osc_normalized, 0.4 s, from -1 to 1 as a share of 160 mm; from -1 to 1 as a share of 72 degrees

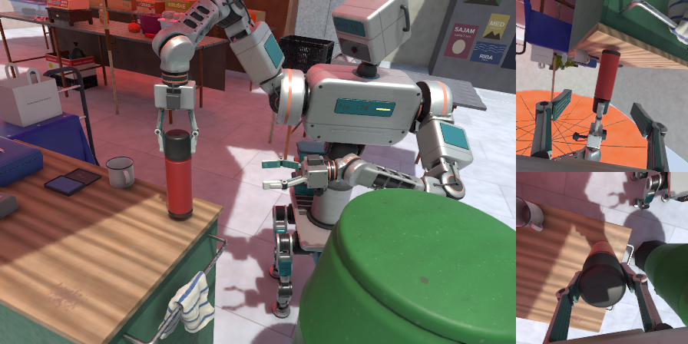R 436 -614 1084, -1 0 -100, -4 100 0, 71. L 421 -357 1001, -2 -99 -14, 100 -2 1, 112. Camera 1295 -451 1510, -86 7 -50, 3 100 9

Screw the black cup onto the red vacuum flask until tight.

[0.000, 0.000, 0.000, 0.000, 0.000, 0.000, 0.15, 0.000, 0.000, 0.000, 0.000, 0.000, 0.000, -0.56]
